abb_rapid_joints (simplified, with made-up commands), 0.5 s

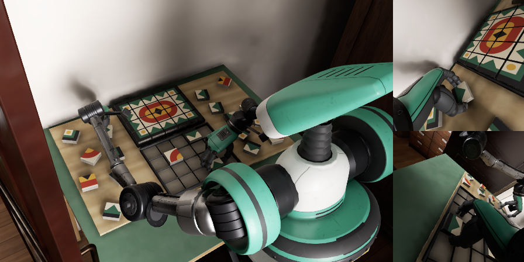R joints 44 34 -49 119 70 -74 -30, 382 16 38, -1 8 -100, 0 100 8, 57, tips 15 11 124, 24 82 125, 6 83 125, -10 41 63, -22 40 56. L joints 58 24 -16 61 45 -69 -26, 701 282 33, 2 -1 -100, -90 43 -2, 45, tips 15 -16 124, 23 -76 125, 6 -75 125, -10 -40 61, -21 -40 55. Torso joints 183. Base. Camera -258 570 1070, 56 -40 -72, -52 -85 7
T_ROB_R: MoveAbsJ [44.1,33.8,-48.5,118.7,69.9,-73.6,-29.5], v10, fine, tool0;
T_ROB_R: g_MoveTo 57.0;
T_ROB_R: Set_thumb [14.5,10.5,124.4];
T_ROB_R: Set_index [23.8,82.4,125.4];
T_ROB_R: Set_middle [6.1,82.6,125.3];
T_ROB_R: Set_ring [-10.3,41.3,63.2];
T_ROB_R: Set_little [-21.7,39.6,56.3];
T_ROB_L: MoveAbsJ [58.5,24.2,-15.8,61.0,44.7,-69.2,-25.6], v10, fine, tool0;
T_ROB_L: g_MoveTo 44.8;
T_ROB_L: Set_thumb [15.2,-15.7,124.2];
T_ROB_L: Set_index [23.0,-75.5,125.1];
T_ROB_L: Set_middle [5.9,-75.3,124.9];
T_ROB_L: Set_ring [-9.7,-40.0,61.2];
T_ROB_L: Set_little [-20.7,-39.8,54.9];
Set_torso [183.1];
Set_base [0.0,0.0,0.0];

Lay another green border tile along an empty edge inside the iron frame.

T_ROB_R: MoveAbsJ [46.8,36.8,-45.0,119.9,78.1,-78.6,-34.9], v80, fine, tool0;
T_ROB_R: g_MoveTo 57.5;
T_ROB_R: Set_thumb [14.6,10.6,124.4];
T_ROB_R: Set_index [23.7,82.6,125.4];
T_ROB_R: Set_middle [6.1,82.8,125.3];
T_ROB_R: Set_ring [-10.3,40.3,65.3];
T_ROB_R: Set_little [-20.9,39.5,59.3];
T_ROB_L: MoveAbsJ [56.7,25.8,-15.4,70.3,50.5,-77.4,-30.5], v100, fine, tool0;
T_ROB_L: g_MoveTo 30.2;
T_ROB_L: Set_thumb [16.2,-36.7,120.2];
T_ROB_L: Set_index [22.2,-64.7,123.3];
T_ROB_L: Set_middle [5.4,-64.6,122.1];
T_ROB_L: Set_ring [-9.6,-41.0,56.8];
T_ROB_L: Set_little [-20.7,-39.7,52.9];
Set_base [0.2,0.0,0.0];
